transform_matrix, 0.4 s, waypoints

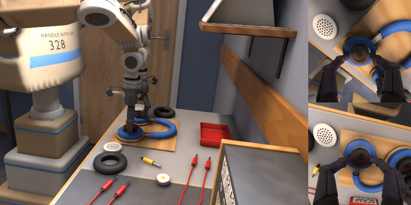R 368 -68 39, 0 0 -100, -16 99 0, 45, tips 0 -30 145, 0 31 146. L 364 68 38, 0 0 -100, 78 -62 0, 45, tips 0 31 146, 0 -31 146. Base. Camera 557 -835 419, -14 93 -34, 98 17 6
right matrix: -0.987 -0.160 -0.003 0.368 -0.160 0.987 0.004 -0.068 0.002 0.004 -1.000 0.039; gripper: 0.045; thumb: 0.000 -0.030 0.145; index: 0.000 0.031 0.146
left matrix: 0.625 0.781 0.001 0.364 0.781 -0.625 0.002 0.068 0.003 0.000 -1.000 0.038; gripper: 0.045; thumb: 0.000 0.031 0.146; index: 0.000 -0.031 0.146
base: 0.000 0.000 0.000

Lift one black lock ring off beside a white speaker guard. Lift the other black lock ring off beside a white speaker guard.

right matrix: -0.506 -0.863 -0.001 0.367 -0.863 0.506 0.002 -0.069 -0.001 0.002 -1.000 0.039; gripper: 0.030; thumb: 0.000 0.003 0.131; index: 0.000 -0.017 0.122
left matrix: -0.203 0.979 0.002 0.365 0.979 0.203 -0.003 0.068 -0.003 0.001 -1.000 0.039; gripper: 0.030; thumb: 0.000 0.000 0.134; index: 0.000 0.012 0.127
